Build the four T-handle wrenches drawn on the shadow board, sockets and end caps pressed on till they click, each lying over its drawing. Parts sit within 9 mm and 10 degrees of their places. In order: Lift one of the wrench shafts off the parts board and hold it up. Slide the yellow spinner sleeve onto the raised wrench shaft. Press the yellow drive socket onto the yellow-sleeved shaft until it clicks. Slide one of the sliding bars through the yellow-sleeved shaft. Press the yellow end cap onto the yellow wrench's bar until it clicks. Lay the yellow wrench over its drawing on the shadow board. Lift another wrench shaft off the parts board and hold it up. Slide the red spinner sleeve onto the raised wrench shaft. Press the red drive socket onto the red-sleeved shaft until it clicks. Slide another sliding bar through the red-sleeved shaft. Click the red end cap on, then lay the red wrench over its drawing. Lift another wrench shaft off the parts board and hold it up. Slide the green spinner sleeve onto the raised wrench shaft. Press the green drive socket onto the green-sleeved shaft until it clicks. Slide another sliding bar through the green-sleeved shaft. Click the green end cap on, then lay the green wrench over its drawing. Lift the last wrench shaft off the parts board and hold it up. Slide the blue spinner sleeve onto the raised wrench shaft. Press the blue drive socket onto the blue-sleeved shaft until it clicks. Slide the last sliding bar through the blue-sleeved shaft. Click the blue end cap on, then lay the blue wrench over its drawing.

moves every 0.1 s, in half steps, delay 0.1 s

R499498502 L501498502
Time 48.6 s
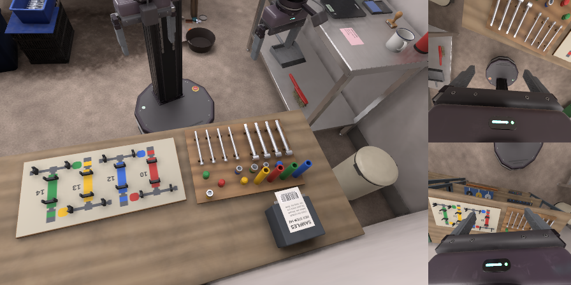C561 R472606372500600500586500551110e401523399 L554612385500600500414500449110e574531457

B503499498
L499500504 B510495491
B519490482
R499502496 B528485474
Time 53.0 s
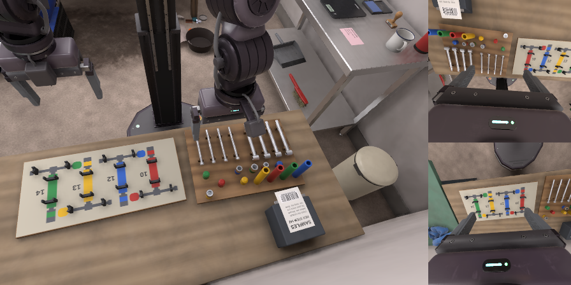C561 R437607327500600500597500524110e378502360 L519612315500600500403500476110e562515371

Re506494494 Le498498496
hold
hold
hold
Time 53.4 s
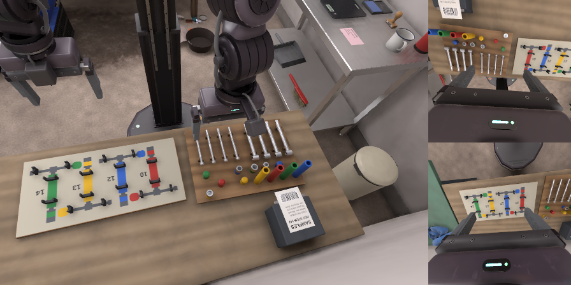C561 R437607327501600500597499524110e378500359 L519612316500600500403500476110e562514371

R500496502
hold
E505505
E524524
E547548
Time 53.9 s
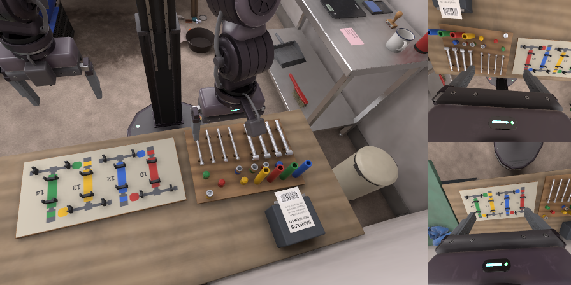C561 R437607327501600500597500524110e378500359 L519612316500600500403500476110e562514371

E560561
E552553
hold
hold
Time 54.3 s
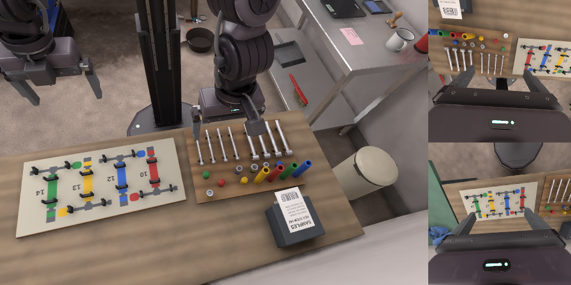C561 R437607327501600500597500524110e378500359 L519612316500600500403500476110e562514371

hold
hold
hold
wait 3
R496496499
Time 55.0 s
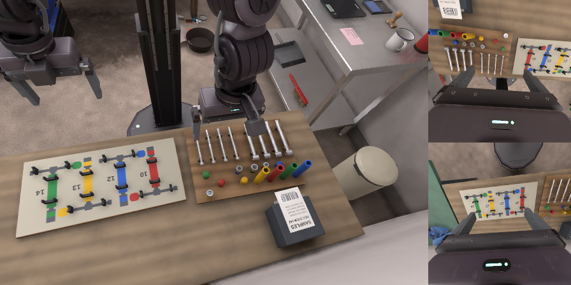C561 R437607327501600500597500524110e378500359 L519612316500600500403500476110e562514371

R488494491498500500500
R477490484494500499500
R468486478493500496500
R459484474493502496500
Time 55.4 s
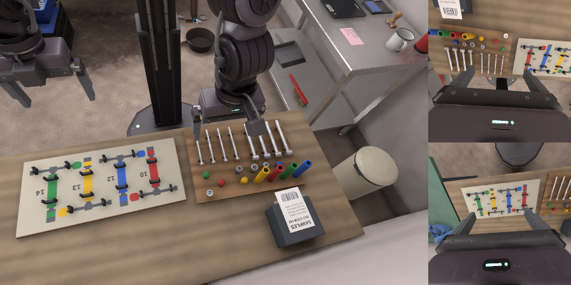C561 R434605325501600498597499524110e376501361 L519612316500600500403500476110e562514371

R452484470493502496500e469508527
R447484471491500496500e465510533
R443486472489498493500e460520538
R440490475489496493500
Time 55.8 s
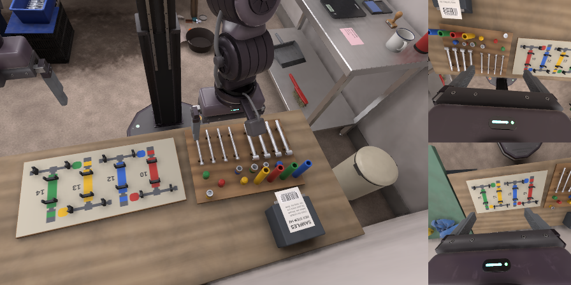C561 R424602318505600492597497524110e367504368 L519612316500600500403500476110e562514371

R439496481492494492500
R444504486494492490500
R451512490492488490500
R464522495492484490500e462562528
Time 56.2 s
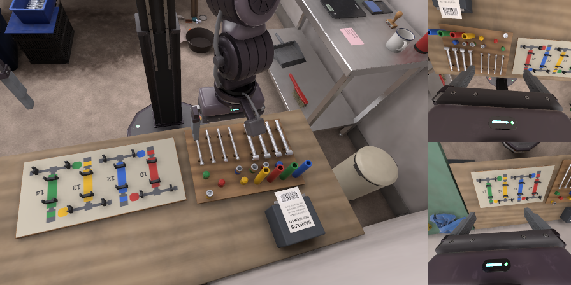C561 R409602312514598486595491530110e356513378 L519612316500600500403500476110e562514371

R480530499495480488500e467572519
R493538502495474486500e472578512
R511544505495470486500e482582500
R529546507495464488500e489588487
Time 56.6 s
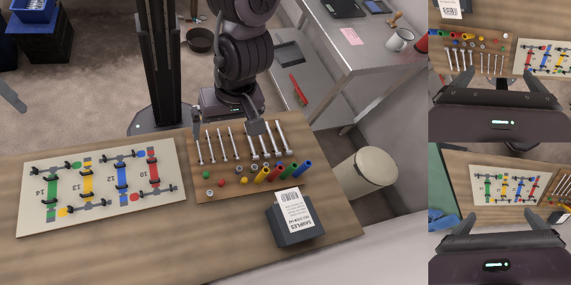C561 R405609311525596485588484544110e348529384 L519612316500600500403500476110e562514371

R545546509493458488500e497590477
R560544508493456488500e505588470
R572540507490452489500e513584462
R578536509489450493500e522572452
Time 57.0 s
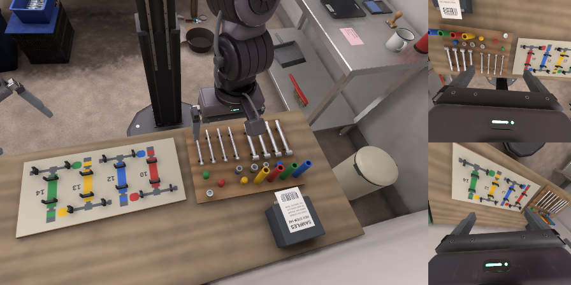C561 R417621312540591491565478573110e347546380 L519612316500600500403500476110e562514371

R583528508489448493500e530560444
R580522509487446495500e535550443 L501498502
R578520511486448497500e536540445
R571514511486452499500e538530445
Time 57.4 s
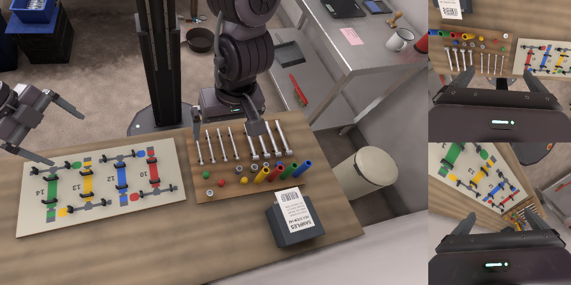C561 R434627313546589501530484594110e353559370 L519612315500600500403500476110e562514371

R563508511485454501500e539522448
R553506511487458501500e539514452
R545506509489462503500e535508457
R537504507489468503500e532502462
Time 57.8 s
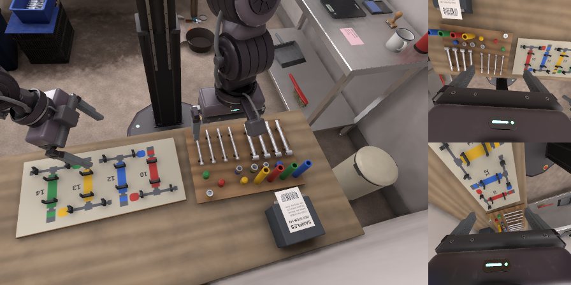C561 R447629315544590508496494600110e360564359 L519612315500600500403500476110e562514371

R530502505491474502500e526500469
R521500505493482502500e520500478
R513498505496488501500e516500483
R507498504498494501500
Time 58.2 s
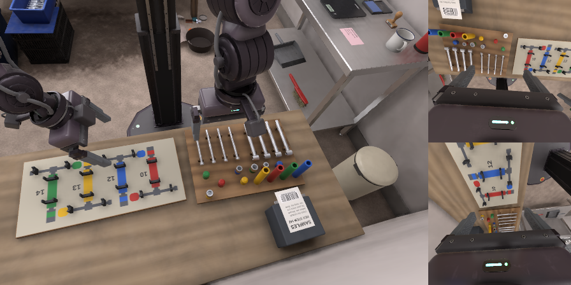C561 R453630316540591510478500597110e365564353 L519612315500600500403500476110e562514371

R503500505500498500500
hold
hold
R501498502
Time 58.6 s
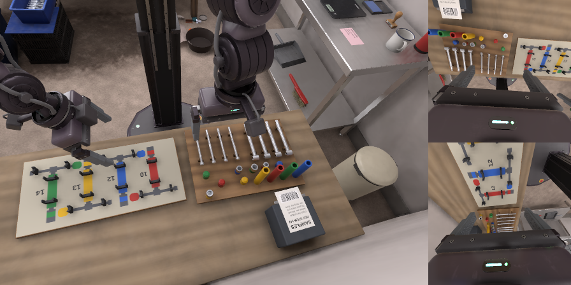C561 R454630316540591510476500597110e366564352 L519612316500600500403500476110e562514371

hold
hold
R503496505
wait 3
R509498504490494491460 L513516514e515520499
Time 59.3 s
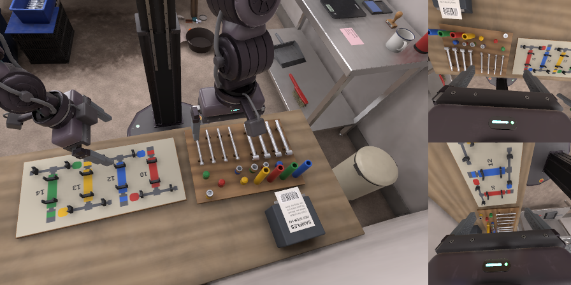C561 R454630316540591510476500597110e366563352 L519612316500600500403500476110e562514371

R519498505480488481460 L526538527e534538502
R530496505473482469460 L543560541e553558509
R536494505463478456500 L556576551500502500460e561560519
R540494506458474451460 L562586556500502500460e558560524
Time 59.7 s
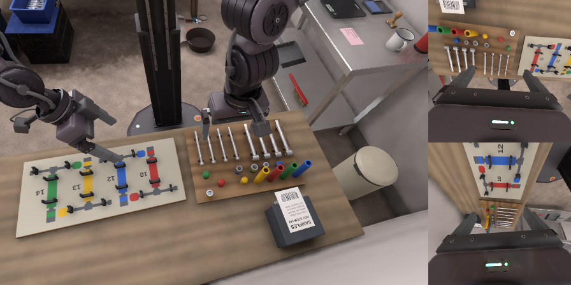C561 R457630316552586503469516594106e361563358 L524620320500600500403500476110e570521372

R539492508457472450460 L562588556500502500460e556562530
R539492508457474448460 L564592559e555568536
R539492508455474448464 L562590556500502500460e555572544
R536492511455472450500 L561586554498502500460e548574549
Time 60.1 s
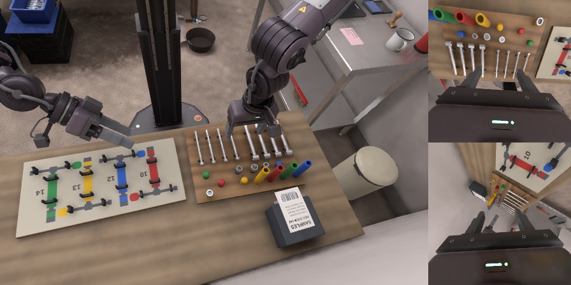C561 R467628318583555493466561572061e354563368 L539643334500600501403500478073e583535380

R536490513457472450500 L558582551498500500460
R535490515457474448500 L545570542500500500460
R532488514457474448500 L532556530500502500460
R529492517457472450500 L517542516500500500464
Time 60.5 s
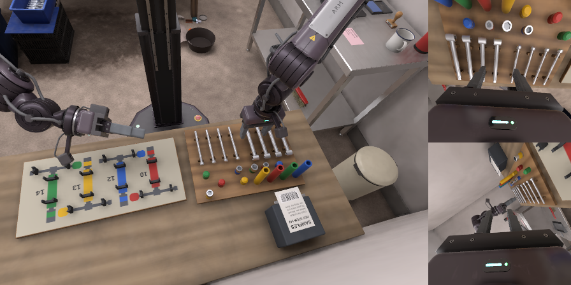C561 R474626320597522498481588544034e356571369 L550658343500600500402500478062e591548389

R529490517457474450500 L504528507
R531492518463476456500 L500514502
R535496519470480464500
R545500517479488476500
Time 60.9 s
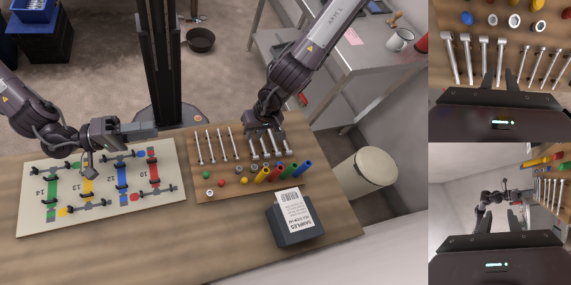C561 R482625323597485518513599511034e367584363 L552665345500600500402500478026e591551390

R555506520490494489500
R546506515
R531504510
R513502505
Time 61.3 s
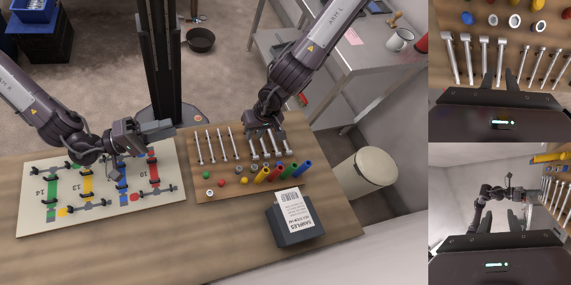C561 R492626327595479524521598505034e376590359 L552665345500600500402500478026e591551390

hold
hold
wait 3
R498498501 L499498504
hold
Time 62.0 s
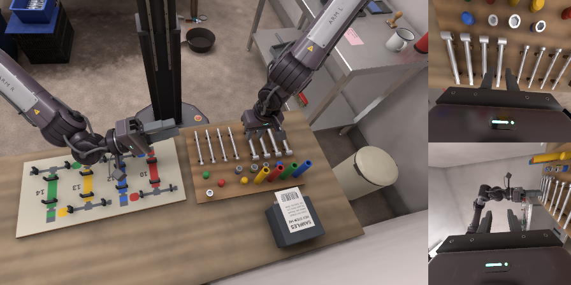C561 R493626327595479524521598505034e377591359 L552665345500600500402500478026e591551390

hold
hold
L500516500
L500534498498502500500
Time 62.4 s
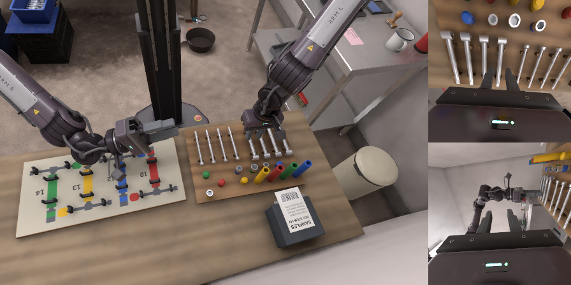C561 R493626327595479524521598505034e377591359 L552665345500600500402500478026e592551390

L500538500
L500532502
L500524502
L500516502500500500474
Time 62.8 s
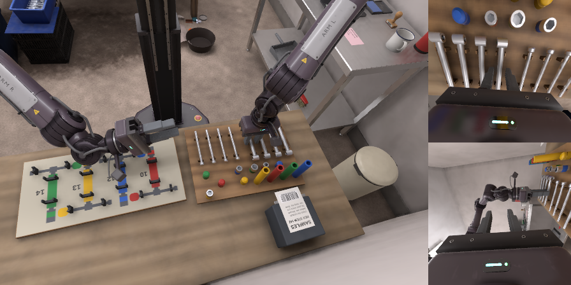C561 R493626327595479524520598505034e377591359 L552673345500600500402500479026e590555388

L498508501
L500504502
hold
hold
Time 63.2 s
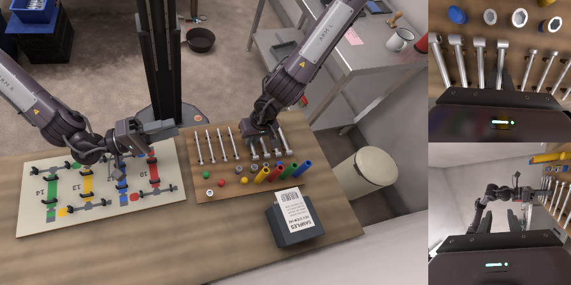C561 R493626327595479524521598505034e377591359 L552675345500600500402500479012e589557388

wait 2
L498478501500502500500
L496458501500506500500
L486448497500518500500
L475448494500534498500
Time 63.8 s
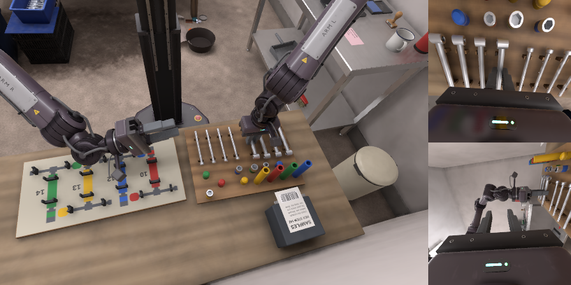C561 R493626327595479524521598505034e377591359 L552671345500600500402500481011e590555389

L465448490500548498500
R498500501 L458448488500556500500e482468473
L458450486500558500500e478466470
L458450488500558500500e478468472
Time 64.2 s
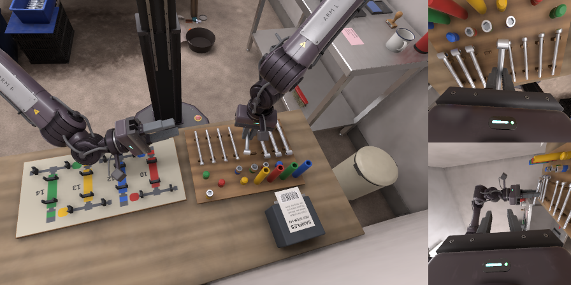C561 R493626327595479524521598505034e377590359 L545660342500600500401500515011e588548385

L458450488500558500500e478470474
L458450488500558500500e476466473
L458450488500558500500
L460450488500558500500
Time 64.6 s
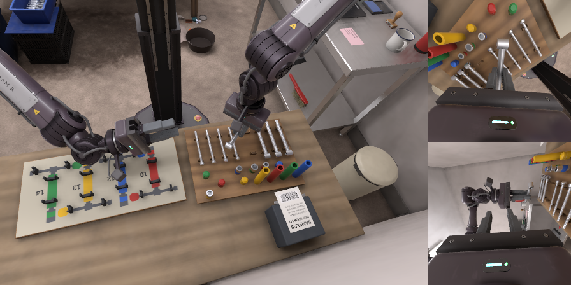C561 R493626327595479524521598505034e377590359 L536649339500600500418500557011e584541380

L460450488500558500500
L458450486500558500500
L462454489500554500500e470466480
L464458489500548500500e469466482
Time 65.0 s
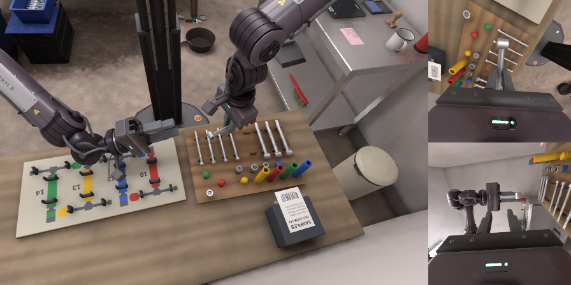C561 R493626327595479524521598505034e377590359 L526638336500600500451500587011e578534375

L457464490500534500500
L455472491500518500500
L463480493
L474488496
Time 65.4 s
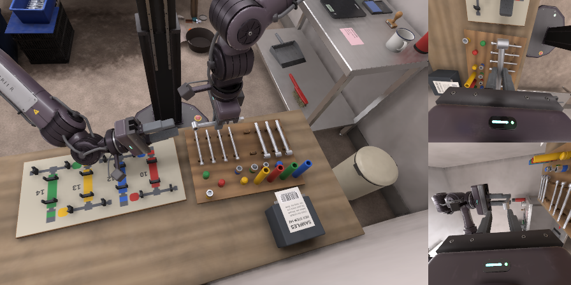C561 R492626327595479524521598505034e377590359 L517631333500600500476500597011e571528371

L488494499
hold
hold
hold
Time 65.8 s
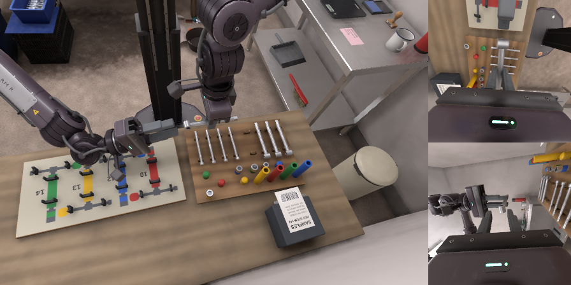C561 R492627327595479524521598505034e377590359 L513629332500600500476500597011e569528369

hold
hold
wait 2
R515498506
R531496510
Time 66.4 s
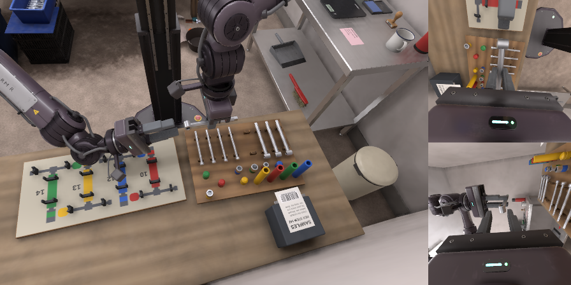C561 R492626327595479524521598505034e377590359 L514629332500600500476500597011e569528369

R535496510
R530498511
R522500510 L501498502
R515498506500500500466
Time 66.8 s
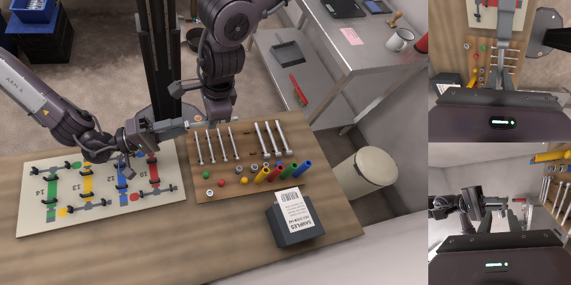C561 R499626328595479524521598505034e380592358 L514629332500600500476500597011e569528369

R509498504
R505500503
R503500503
hold
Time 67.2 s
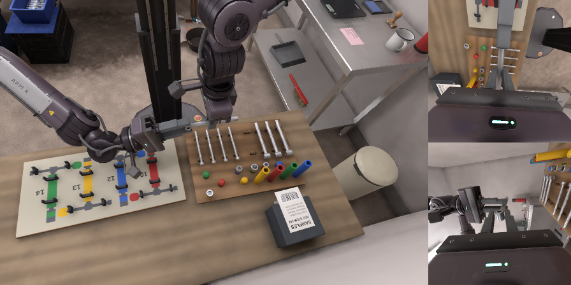C561 R501626329595479524521598505023e382593357 L514629332500600500476500597011e569528370

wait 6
R503498505
hold
hold
L500500502500500500512
R501498502
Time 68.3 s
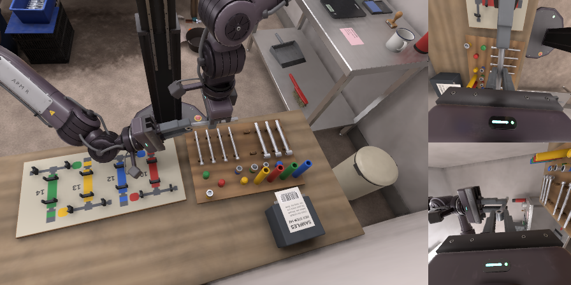C561 R502626329595479524521598505017e382593357 L514629332500600500476501597011e569528370

hold
hold
L503496505
L515478506
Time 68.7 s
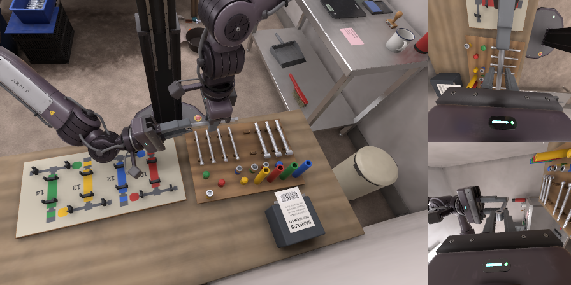C561 R502626329595479524520598505017e382593357 L514630332500600500476500597023e569528370

L533460502
L564464493
L591476481500500500512e538484538
L612484470e538488540
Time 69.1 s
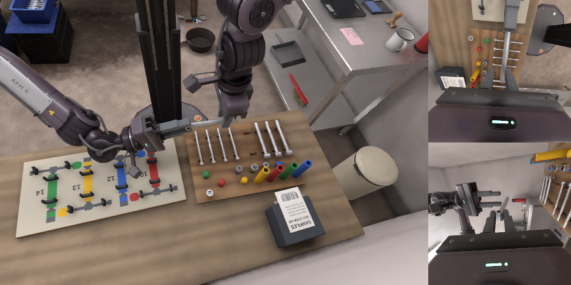C561 R502626329595479524520598505017e382593357 L524623331500600500476501597023e574525374

L620490465e535498535
L610510463e522506520
L590532460500500500500
L559564459
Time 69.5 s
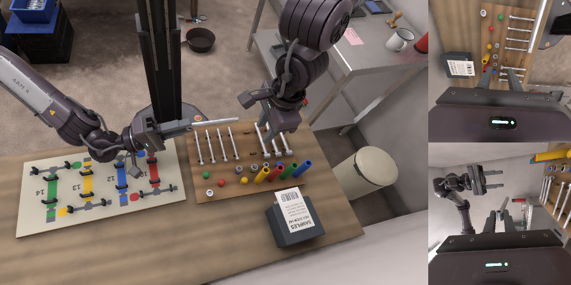C561 R502626329595479524520598505017e382593357 L549624322500600500476500597035e582524382

L531588458e481568458
L513590464
L504574474
L500550484
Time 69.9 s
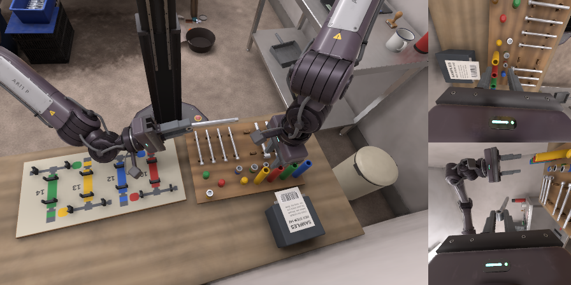C561 R502626329595479524520598505017e382593357 L556642313500600501476499597035e579535376

L500530492
L499514496
hold
hold
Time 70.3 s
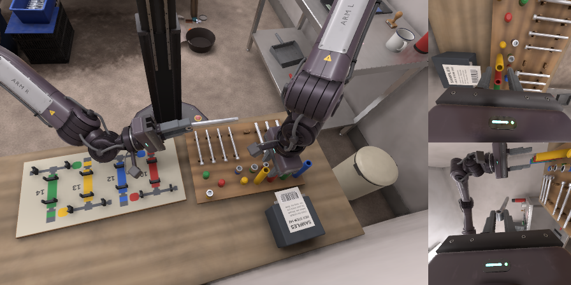C561 R502626329595479524520598505017e382593357 L556648311500600500476500597035e577540373

hold
hold
hold
L497496503
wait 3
L501516502
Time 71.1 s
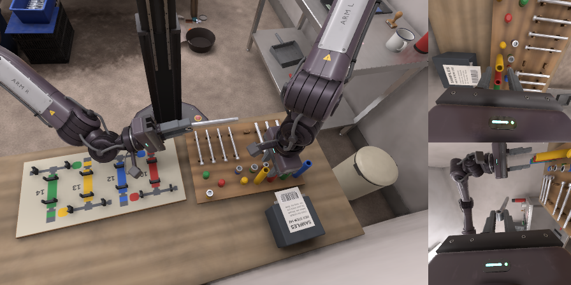C561 R502626329595479524520598505017e382593357 L556648311500600500476500597035e577540373

L501534502
L499538504
L499534504
L500524502
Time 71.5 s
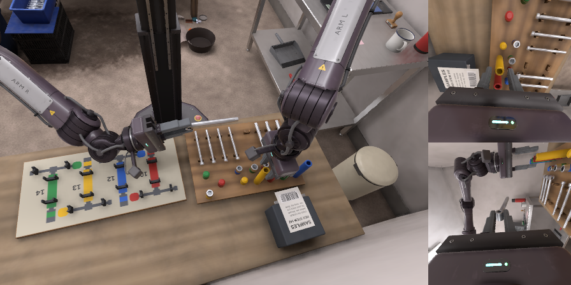C561 R502626329595479524520598505017e382593357 L556654311500600500476500597035e576544372

L500514502500500500465
L501508502
L501506504
hold
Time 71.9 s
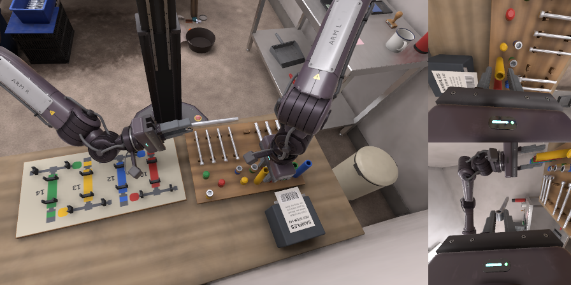C561 R502626329595479524520598505017e382593357 L556658311500600500476500597035e575547371

hold
hold
hold
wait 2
L500474502
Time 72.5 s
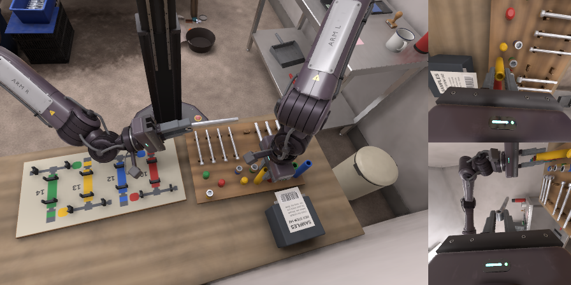C561 R502626329595479524520598505017e382593357 L556658311500600500476500597021e575547371

L499450504
L498440508499500506500
L497444514496500517500
L498460526491500535500
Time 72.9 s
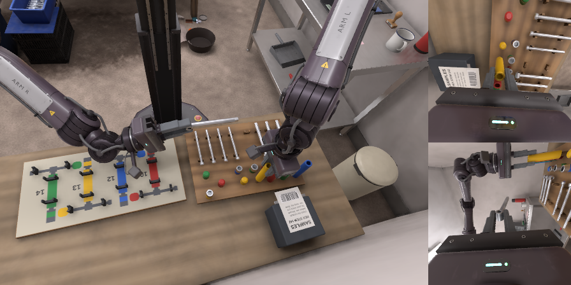C561 R502626329595479524520598505017e382593357 L556650312498600500476500597021e578542374

L499474539490500551500
L499478545487500561500
L499476547484500564500
L496474549484500566500
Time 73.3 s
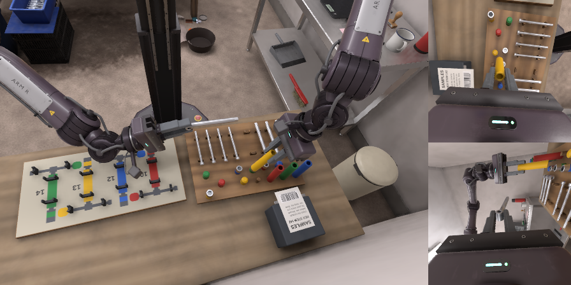C561 R502626329595479524520598505017e382593357 L556643319465593492476499597021e592543391

L497472547484498566500
L499470547484498566500
R498498501 L501468548484500566500
L503466548484500564500
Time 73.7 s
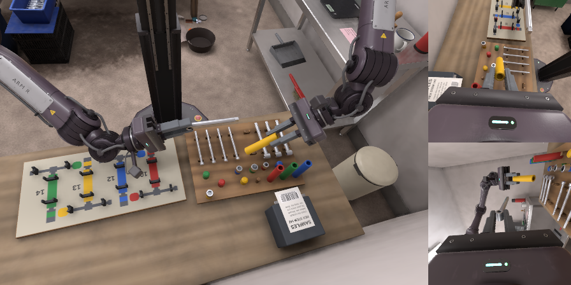C561 R502626329595479524520598505017e382593357 L555638327429568483476499597021e600551410

L505466547485500562500
L506470543486500556500
L503474538488500549500
L493480527491500535500
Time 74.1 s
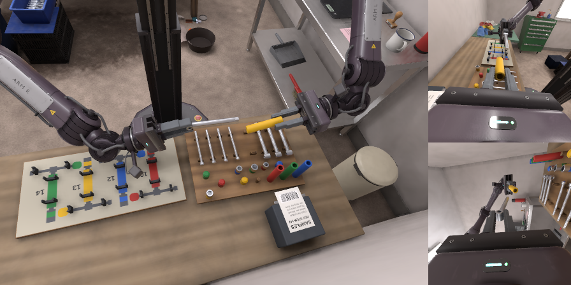C561 R502626329595479524520598505017e382593357 L557630338405521477476500597021e601560419

L482488516494500523500
L474494504497500512500
L474498498499500504500
L480496497
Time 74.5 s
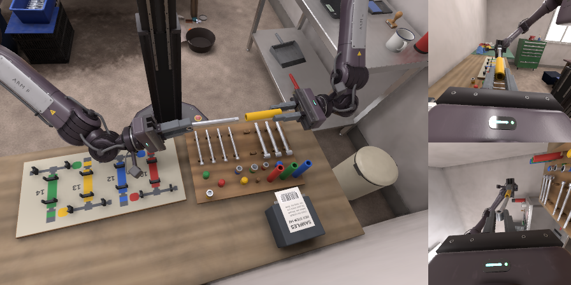C561 R502626329595479524520598505017e382593357 L555627342403501476476500597021e600567423

L490498500
hold
hold
hold
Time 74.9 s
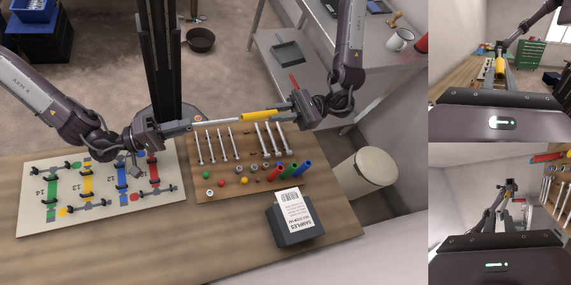C561 R502626329595479524520598505017e382593357 L553627341403500476476500597021e600567423

hold
hold
L496500501
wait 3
L487502501500500502500
